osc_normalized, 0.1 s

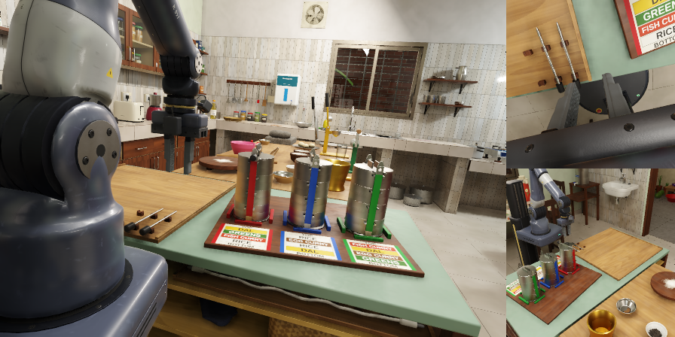R 383 -46 162, 1 0 -100, -17 -99 0, 31. Base. Camera -252 -233 316, 98 3 -22, 5 -99 9

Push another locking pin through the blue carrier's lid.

[-0.043, 0.104, -0.088, 0.001, -0.005, -0.012, 0.43, 0.000, 0.000, 0.000]
